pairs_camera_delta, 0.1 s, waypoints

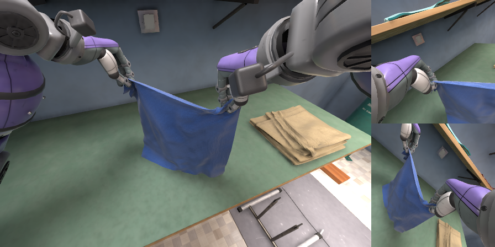R 88 -35 296, 10 58 81, -31 -76 57, 0, tips 15 42 123, 21 55 125, 4 52 124, -12 49 122. L -147 -106 377, 27 55 79, 2 82 -58, 0, tips 15 -44 122, 21 -55 125, 4 -55 124, -12 -52 122. Base. Head 5 42. Camera 496, 0 -74 -67

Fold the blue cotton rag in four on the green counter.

R: position x=+4 y=+2 z=+14 grip=+1 thumb thumb_x=+2 thumb_y=+13 thumb_z=-5 index index_x=-1 index_y=-9 index_z=-3 middle middle_x=+0 middle_y=-2 middle_z=-1 ring ring_x=+0 ring_y=+0 ring_z=+0 | L: position x=+4 y=-2 z=+12 thumb thumb_x=+2 thumb_y=-11 thumb_z=-5 index index_x=-1 index_y=+8 index_z=-3 middle middle_x=+0 middle_y=+1 middle_z=+0 ring ring_x=+0 ring_y=+0 ring_z=+0 | base forward=+1 left=+0 turn_left=+0.0 | head pan=+0.2 tilt=+0.0
